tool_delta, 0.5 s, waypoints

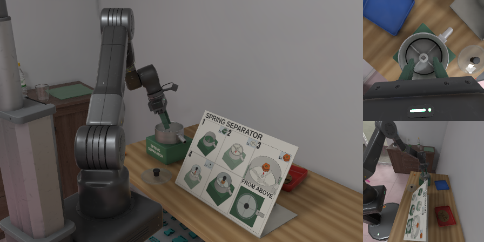R -62 628 1554, 32 95 -2, -5 0 -100, 43. Base. Camera 777, 0 37 93, 100 0 0

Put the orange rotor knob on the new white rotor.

R411508445515483442500 B500500500
